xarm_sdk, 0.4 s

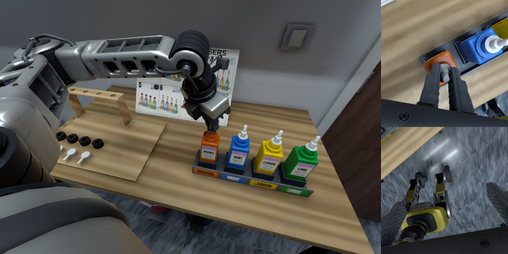R 310 -211 444, 0 0 -100, 0 -100 0, 110. L 411 206 176, 34 -9 -94, -29 -96 -1, 13. Base. Head 37 42. Camera 107 50 470, 59 45 -67, 60 -80 0
right.set_servo_cartesian([309.7, -211.3, 444.0, -180.0, 0.0, 0.0])
right.set_gripper_position(850)
left.set_servo_cartesian([410.6, 206.2, 176.0, -179.5, -20.7, -16.9])
left.set_gripper_position(99)
base.move(0.0, 0.0, 0.0)
head.move(37.0, 42.1)

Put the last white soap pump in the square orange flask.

right.set_servo_cartesian([309.9, -211.7, 444.2, -180.0, 0.0, 0.0])
left.set_servo_cartesian([410.7, 205.9, 166.2, -179.5, -20.7, -16.9])
left.set_gripper_position(0)
base.move(-0.2, 0.0, 0.0)
head.move(36.8, 42.0)
